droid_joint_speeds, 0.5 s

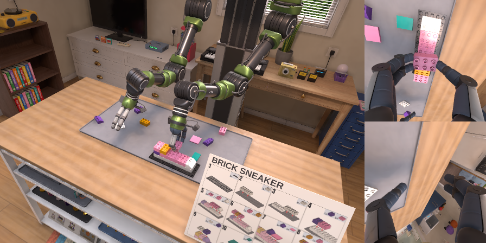R joints 2 33 80 -20 -109 -23, 732 -288 971, 66 -9 -74, 71 39 58, 76, tips 0 -47 145, 12 46 147, -12 46 147. L joints -21 44 65 -16 -75 -156, 712 1 980, -3 1 -100, 100 6 -3, 41, tips 0 29 144, 12 -29 146, -12 -29 146. Torso joints 622. Base. Camera 1371 286 1662, -73 -30 -61, -43 90 8

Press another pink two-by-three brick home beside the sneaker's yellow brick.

[0.44, 0.06, -0.12, 1.07, -0.01, 1.39, 0.39, 0.000, 0.000, 0.000, 0.000, 0.000, 0.000, 0.000, 0.000, 0.000, -0.02, -0.02, -0.07, 0.02, 0.10, -0.02, 0.79, 0.000, 0.000, 0.000, 0.000, 0.000, 0.000, 0.000, 0.000, 0.000, 0.000, 0.000, 0.000, 0.000]
